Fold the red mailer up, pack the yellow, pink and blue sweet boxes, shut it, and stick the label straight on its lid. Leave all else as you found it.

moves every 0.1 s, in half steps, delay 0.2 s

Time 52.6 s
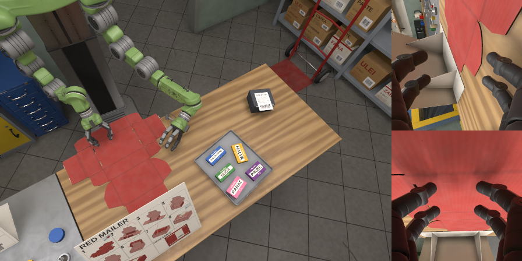C562 R396780381531585457583499556050t518467646i518533646m482533647r482467646e328768449 L478770371451532419520595525075t518546647i518455646m482455646r482545647e450743469

hold
hold
hold
hold
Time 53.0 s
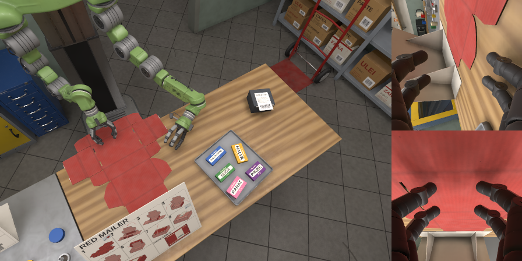C562 R401780383529585456583501556050t518467646i518533646m482533647r482467646e329768449 L484772374451530418518595525075t518546647i518455646m482455646r482545647e451743470

hold
hold
R499506502
R495514502
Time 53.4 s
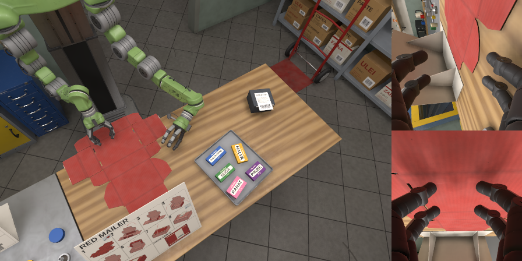C562 R399779382530585456583500556050t518467646i518533646m482533647r482467646e329768449 L482771373451531418519595525075t518546647i518455646m482455646r482545647e451743470

R493516501
R496514500
R497516501500498500500
R497520501
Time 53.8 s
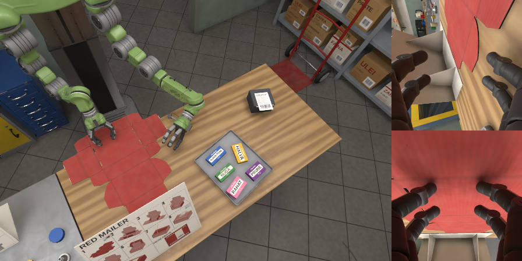C562 R400782383530585456583500556050t518467646i518533646m482533647r482467646e328769450 L482771373451531418519595525075t518546647i518455646m482455646r482545647e451743470

R496514500
Ri500500501
hold
hold
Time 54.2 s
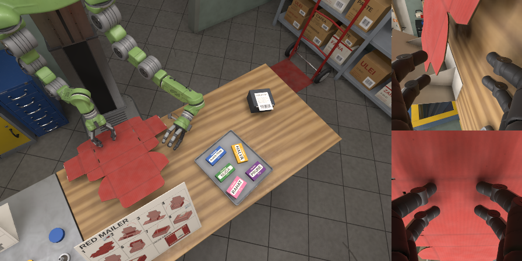C562 R400785383530585457582500557050t518467646i518533646m482533647r482467646e327770450 L482771373451531418519595525075t518546647i518455646m482455646r482545647e451743470

L477496476
L458496452
L450498441500498500500
L450496441
